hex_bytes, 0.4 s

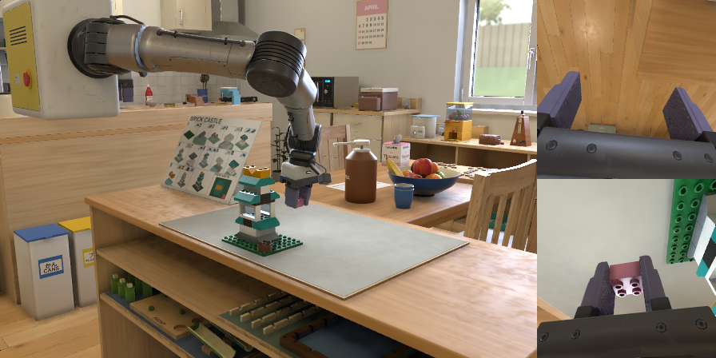R 72 321 1297, -11 99 12, -73 0 -68, 31. L -548 80 1933, 0 100 0, 62 0 -78, 94. Base. Camera 413, 0 20 98, 100 1 0

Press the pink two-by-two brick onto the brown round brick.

B2DAE772E8067FB819CC8800800800800800800000800800800
